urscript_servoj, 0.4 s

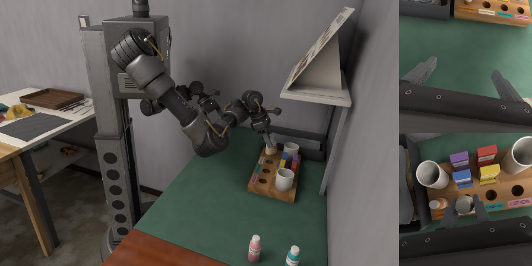R joints 39 10 -62 94 47 -104 32, 582 -108 130, 44 -17 -88, -35 -94 0, 30. L joints -13 2 -35 136 40 -81 -41, 374 88 123, 55 -35 -75, -53 -85 0, 110. Torso joints 798. Base. Camera 287 -1082 668, -1 89 -45, 100 1 1
servoj([0.6769, 0.1659, -1.0901, 1.6397, 0.8279, -1.8237, 0.5536]) # right
rq_move(185) # right
servoj([-0.2236, 0.0424, -0.6187, 2.3726, 0.6979, -1.4085, -0.7121]) # left
rq_move(0) # left
set_torso([0.798])
set_base([0.000, 0.000, 0.0000])

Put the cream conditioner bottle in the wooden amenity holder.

servoj([0.5842, 0.0972, -0.9676, 1.5264, 0.8038, -1.6762, 0.4449]) # right
rq_move(196) # right
set_base([0.000, 0.000, 0.0001])
